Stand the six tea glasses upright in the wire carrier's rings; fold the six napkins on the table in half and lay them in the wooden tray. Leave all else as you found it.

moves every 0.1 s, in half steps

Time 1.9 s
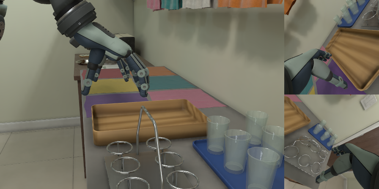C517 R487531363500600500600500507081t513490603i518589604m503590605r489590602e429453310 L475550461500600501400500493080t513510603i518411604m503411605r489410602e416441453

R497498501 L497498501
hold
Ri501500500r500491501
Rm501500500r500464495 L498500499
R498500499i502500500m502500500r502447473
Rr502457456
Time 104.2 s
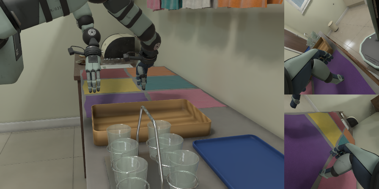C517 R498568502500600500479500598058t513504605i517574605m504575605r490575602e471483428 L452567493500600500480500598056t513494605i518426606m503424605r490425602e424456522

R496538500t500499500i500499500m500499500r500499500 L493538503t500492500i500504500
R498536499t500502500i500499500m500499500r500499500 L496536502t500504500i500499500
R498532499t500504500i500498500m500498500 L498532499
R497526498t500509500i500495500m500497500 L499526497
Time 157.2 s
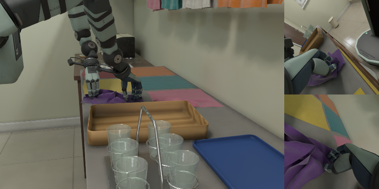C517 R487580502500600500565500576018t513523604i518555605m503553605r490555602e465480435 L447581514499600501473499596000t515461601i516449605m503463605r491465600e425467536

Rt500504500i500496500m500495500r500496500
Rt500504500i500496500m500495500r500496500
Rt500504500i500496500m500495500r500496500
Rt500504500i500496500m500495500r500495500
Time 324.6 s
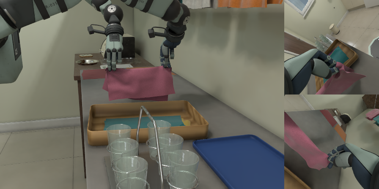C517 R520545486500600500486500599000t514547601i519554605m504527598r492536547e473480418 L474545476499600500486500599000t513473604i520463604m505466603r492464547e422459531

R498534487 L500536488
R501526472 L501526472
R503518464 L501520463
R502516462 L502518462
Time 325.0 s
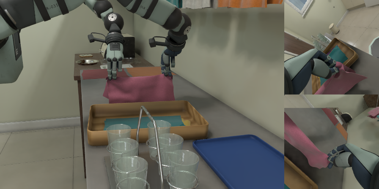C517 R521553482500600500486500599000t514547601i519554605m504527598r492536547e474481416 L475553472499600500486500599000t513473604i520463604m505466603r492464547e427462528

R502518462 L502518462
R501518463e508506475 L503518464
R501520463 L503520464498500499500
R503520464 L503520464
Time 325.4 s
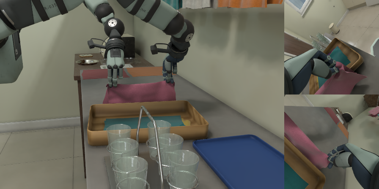C517 R522556475500600501486499599000t514547601i519554605m504527598r492536547e475481411 L476557465499600500486500599000t513473604i520463604m505466603r492464547e431465523

R502520466 L500520465
R500520465 L502520466
R500520465 L502520466
R503518464 L503518464
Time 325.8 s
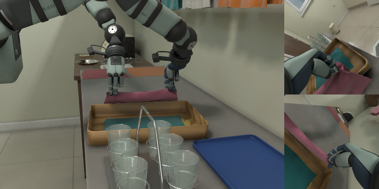C517 R523562467500600501486499599000t514547601i519554605m504527598r492536547e476482407 L477562456500600500486500599000t513473604i520463604m505466603r492464547e436469518

R504518463 L501518463
R501518463 L501516463
R501518463 L501516463
R501516463 L501518463
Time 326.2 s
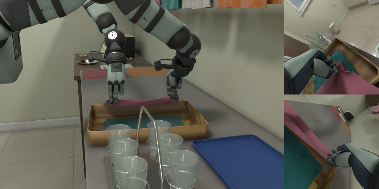C517 R524565459500600501486499599000t514547601i519554605m504527598r492536547e477483403 L478566449500600500486500599000t513473604i520463604m505466603r492464547e439472512

R501516463 L503518464
R501518463 L503518464
R502518466 L502518466
R502518466 L502518466
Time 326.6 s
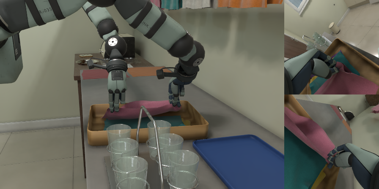C517 R526570451500600501486499599000t514547601i519554605m504527598r492536547e478485399 L480570440500600500486500599000t513473604i520463604m505466603r492464547e442476506

R502518466 L502518466
R502520466 L500520465e514530478
R502518466 L502518466
R502514471 L502516471
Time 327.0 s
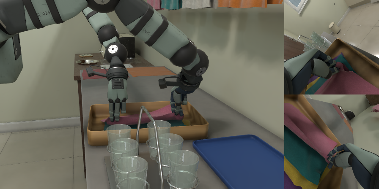C517 R527574443500600501486499599000t514547601i519554605m504527598r492536547e479488396 L481575433500600500486500599000t513473604i520463604m505466603r492464547e445482500

R501510475 L500512477
R499508483 L500506481
R498504487 L498504487
R497502493 L497502493
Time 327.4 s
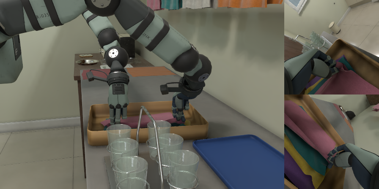C517 R527577439500600501486499599000t514547601i519554605m504527598r492536547e479489393 L482577428500600500486500599000t513473604i520463604m505466603r492464547e446484496

hold
hold
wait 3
R496496502 L498498503
hold
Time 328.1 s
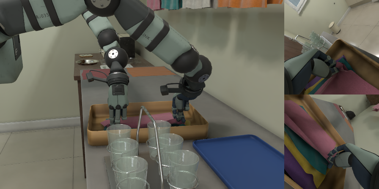C517 R527577438500600501486499599000t514547601i519554605m504527598r492536547e479489393 L481577428500600500486500599000t513473604i520463604m505466603r492464547e446484496

hold
L496498502
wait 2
Rt502517489m500499500 L499498502t503471487i495512494m498510493
R496500500498500499500t501508494i499491497m501506503r500500501 L500498500499500502500t502479492i498505497m499502497r500501502
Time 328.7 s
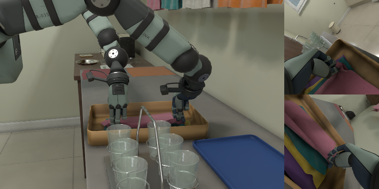C517 R527577438500600500486500599000t514547601i519554605m504527598r492536547e479489393 L482577428500600500486500599000t512473604i519463604m505465603r492464547e446484496

R495500497t499488502i500499500m502521507r500499504 L499498497t501495498i501491501m501487501r500501504
R496498495t499477504i500504501m503529508 L499498495t500506501i501481502m501480503r500502508
R498498492t499476504i500505501m502527507r500499505 L500498493t500509501i500480501m500478502
R498496492t497478503m500516503r500499505 L498496492
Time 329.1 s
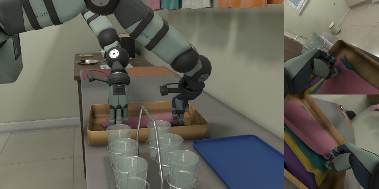C517 R527577437500600500486500599017t514526604i520558606m506554606r492534552e479489393 L482577427499600500486500599020t513477604i521445605m505444605r492466554e446485496

R498494492t499490501i500502500m499507500 L498494492i499493500m500494500r500500502
R498490492 L499492490t500501500i499498500m500499500
R499488490 L499490490
R498488492 L498488492
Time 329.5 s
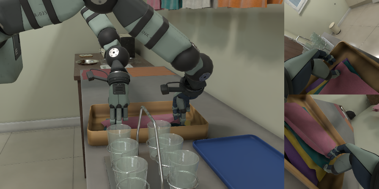C517 R527576435500600500486500599027t513519605i520559605m505559606r492534555e478488392 L482575425499600500486500599026t513480604i520441605m505441605r492466556e446485494

R498484492 L500484493
R498482492 L500482493
R498480492 L499480495
R497476493 L499476495
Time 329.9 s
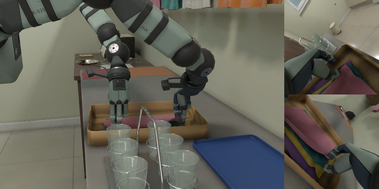C517 R528572433500600500486500599027t513519605i520559605m505559606r492534555e478486390 L483571423499600500486500599026t513480604i520441605m505441605r492466556e445483493

R497470498 L497472498
R496466502 L496468502
R497462510 L497462510
R494458517 L497458517
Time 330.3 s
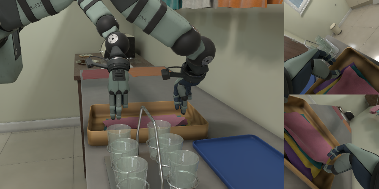C517 R528564434500600500486500599027t513519605i520559605m505559606r492534555e476481390 L482564424499600500486500599026t513480604i520441605m505441605r492466556e443478494

R493454526 L494456525
R492456528 L494456529
R495472520 L495472520
L496490507
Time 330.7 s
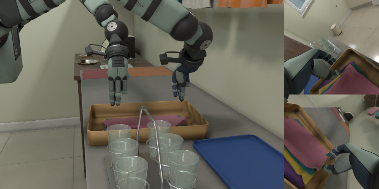C517 R527557438500600500486501599027t513519605i520559605m505559606r492534555e474477392 L482557428499600499486501599026t513480604i520441605m505441605r492466556e441472499

hold
hold
hold
hold
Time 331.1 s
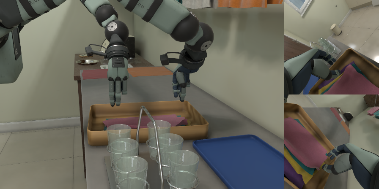C517 R527558438500600500486500599027t513519605i520559605m505559606r492534555e474477391 L482557428499600500486500599026t513480604i520441605m505441605r492466556e441472499

Ri500501500m500499499
Rt499493501i499509502m499493495
R497498501t500483501i497519501m499481481
Rt500475499i495524499m500481469
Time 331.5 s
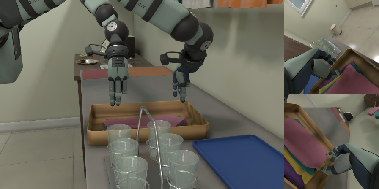C517 R527558438500600500486500599037t512509606i518573607m504545593r492534555e474477392 L482557428499600500486500599026t513480604i520441605m505441605r492466556e441472499

Rt500477498i494521497m501487466
Rt500485497m501495479
Rm500500489
Rm500500495
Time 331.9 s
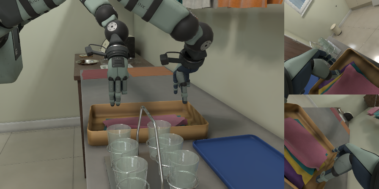C517 R527558438500600500486500599059t513490603i513587604m505537564r492534555e474477392 L482557428499600500486500599026t513480604i520441605m505441605r492466556e441472499

Rt500499500
hold
hold
hold
R495498504500504500500t500502501i500497501 L495498509t500502500i500498500m500498500
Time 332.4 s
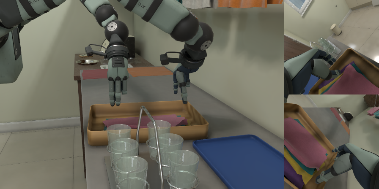C517 R527558438500600500486500599060t513489603i513587604m505537562r492534555e474477392 L482557428499600500486500599026t513480604i520441605m505441605r492466556e441472499

R495498509500510500500t500506501i500494501 L492498516t500506500i500495500m500495500
R494500513500514500500t500509501i500491501 L488498523501498498500t500507500i500493500m500494500
R493500515500520500500t500510501i500490500 L484498530i500495500m500495500
R494500517500526500500t500510500 L482498538
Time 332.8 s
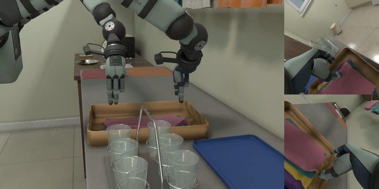C517 R526558440500600500496500600046t513498605i513576607m505537562r492534555e473474392 L480557432500600500485500599038t513486604i520435606m505435605r492466556e439470502

R492500521500530500500t500511500 L478500543500498500500e492492540
R493502524500532500500t500511500i500497499 L478500548
R492502525500532500500t500511500i500493500 L477498549500498500500
R493500524499532497500t500510500i500490500e491486506 L478498548
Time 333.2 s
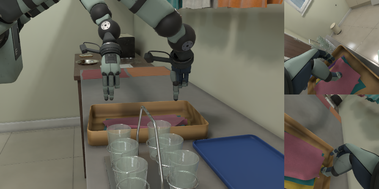C517 R525559446499600500523500597028t513513605i513569606m505537562r492534555e471470394 L475557443500600500483500599040t513487604i520434606m505434605r492466556e437467510

R491500523499532497500t500509500i500489500e493486508 L479500546500498500500
R492500521500532500500t500501500i500497500e493488515 L479500546500498500500
R493502524500532500500t501512497i501487497m500500498r500500499 L478498548500496500500
R493502524500532500500t500500499i500497500m500500501r500500501 L478498548
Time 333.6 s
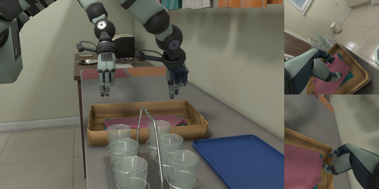C517 R524559449500600500543500590017t513519604i513560605m505537562r492534555e469466397 L471558452500600500481500598040t513487604i520434606m505434605r492466556e433465518

R492500525501532498500t500501500i500497500m500500501r500500501 L478500548501498498500
R493502524501532498500t501510498i501490497m500500499r500500499 L476500547
R492506521500532500500t499498501i499501500m500501500r499500500 L475500548500498500500
R493510519500532500500t499498501m500500501r499500500 L475502548500498500500
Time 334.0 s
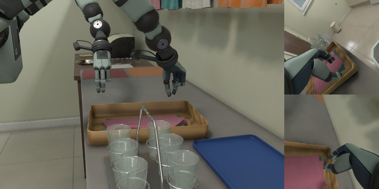C517 R523560454500600500563500578006t513526603i514552604m505537561r492534555e467464402 L466558462500600500480500598040t513487604i520434606m505434605r492466556e428463526

R495514520498532499500m500500501r500500501 L474504550
R494518517500532500500 L473504552
R493522515501532498500t500499500 L471504552
R493524515501532498500 L471506552
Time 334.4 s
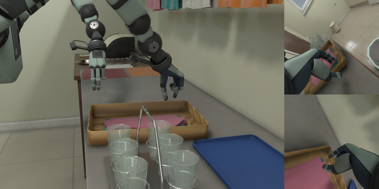C517 R522565459500600500582500558014t512521605i513558605m505537563r492534556e467465409 L460559474501600500480500598040t513487604i520434606m505434605r492466556e422462534

R493526515500532500500 L471506552
R495526516500532500500 L468506553
R496526514498530499500 L469506551e466506540
R495520511498528499500 L473506544
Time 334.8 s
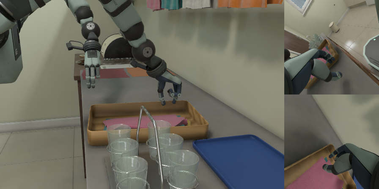C517 R521571462500600500593500538015t512520604i513558605m505537562r492534556e467468417 L453561485500600500480501598040t513487604i520434606m505434605r492466556e415462542

R495518509500524500500 L478504536
R496512507501516498500 L483502527
R498510503500512500500 L489502519
hold
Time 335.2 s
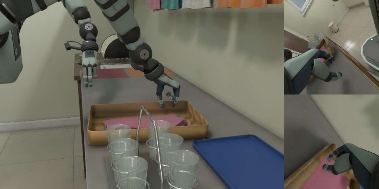C517 R521574463500600500597500526015t512520604i513558605m505537562r492534556e467471422 L450561491500600500480501598040t513487604i520434606m505434605r492466556e410462547

L497500501
hold
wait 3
R499500495 L499500497
hold
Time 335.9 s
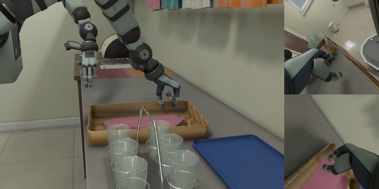C517 R521574463500600500597500526015t512520604i513558605m505537562r492534556e467471422 L450562491500600500480500598040t513487604i520434606m505434605r492466556e410462547

L499498497501498498500
L499498497
L499498497500500500500
hold
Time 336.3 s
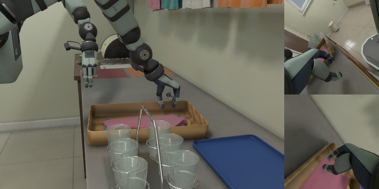C517 R521574463500600500597500526015t512520604i513558605m505537562r492534556e467471422 L450561491501600500479500598040t513487604i520434606m505434605r492466556e410462546

R498502499
R498508499501502498500
R497514501501504498500
R496518500
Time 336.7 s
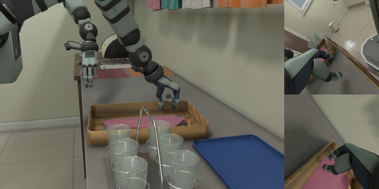C517 R521576463500600500597500525015t512520604i513558605m505537562r492534556e467472423 L450561491500600500479500598040t513487604i520434606m505434605r492466556e410462546

R496516500500504500500
R497512501
R497506501
hold
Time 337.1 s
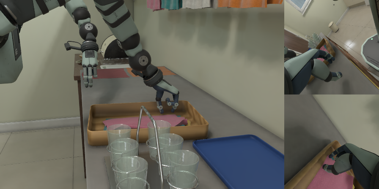C517 R520579464500600500597500523015t512520604i513558605m505537562r492534556e468475425 L450561491500600500479500598040t513487604i520434606m505434605r492466556e410462546

hold
hold
R499502497
R498504499
R498504499
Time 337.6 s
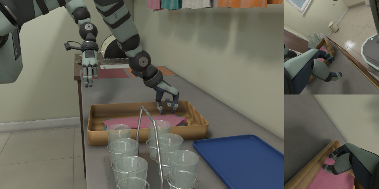C517 R520579464500600500597500523015t512520604i513558605m505537562r492534556e468475425 L450561491500600500479500598040t513487604i520434606m505434605r492466556e410462546

R498502499
R499502497
R499504497
hold
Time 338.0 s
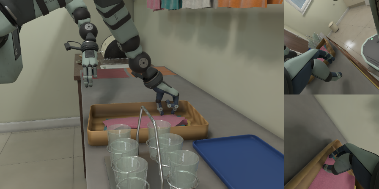C517 R520580463500600500597500523015t512520604i513558605m505537562r492534556e468476425 L450561491500600500479500598040t513487604i520434606m505434605r492466556e410462546

R498504499
R498504499
hold
L498500499
hold
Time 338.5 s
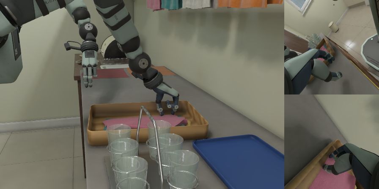C517 R520581464500600500597500523015t512520604i513558605m505537562r492534556e468476425 L450562491500600500479500598040t513487604i520434606m505434605r492466556e410462546

hold
Rt501500500
hold
R498504499499500502500
R498504499499500506500
R498504499498500508500
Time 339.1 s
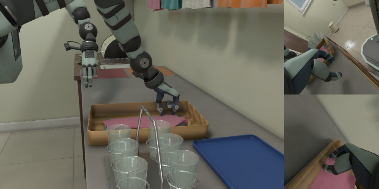C517 R521581464498600499597503523015t513520604i513558605m505537562r492534556e469476425 L450561491500600500479500598040t513487604i520434606m505434605r492466556e410462546

hold
R497506498501500503500
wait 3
Ri500502501
hold
hold
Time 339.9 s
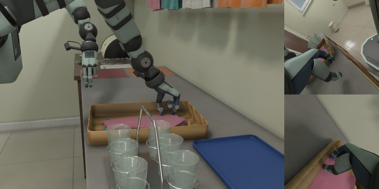C517 R521581464497600499597503523015t513520604i513558605m505537562r492534556e469477425 L450561491500600500479500598040t513487604i520434606m505434605r492466556e410462546

hold
hold
R495506497500500500500
R495506497501500498500i500503500
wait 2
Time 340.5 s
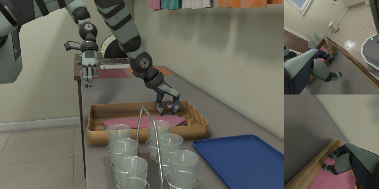C517 R520581464498600500597502523015t513520604i513558605m505537562r492534556e469476425 L450561491500600500479500598040t513487604i520434606m505434605r492466556e410462546

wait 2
Ri500502501
Rt500499500
Rt499499500
hold
Rt500503500i500497500
R494506499498500499500t500505500i500495500
R492506498499500497500i500495500
R489506495t500504500i500494500
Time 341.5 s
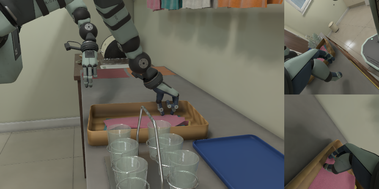C517 R520581464500600500597500523009t512524604i513555606m505537562r492534556e468476425 L450561491500600500479500598040t513487604i520434606m505434605r492466556e410462546

Rt500504500i500494500
R491506495t500503500i500494500
R490506497t500504500i501493499
R490506497t500504500i501492499
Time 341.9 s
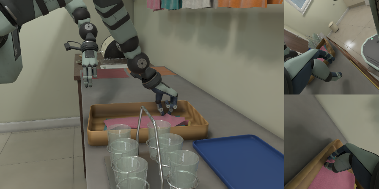C517 R519581463500600500597500523002t512528604i513549606m505537562r492534556e468476425 L450561491500600500479500598040t513487604i520434606m505434605r492466556e410462546

R490506497t500504500i501493499
R491506495t500504500
R493506496t500504500i501496499
Rt500504500i501496499
Rt500504500
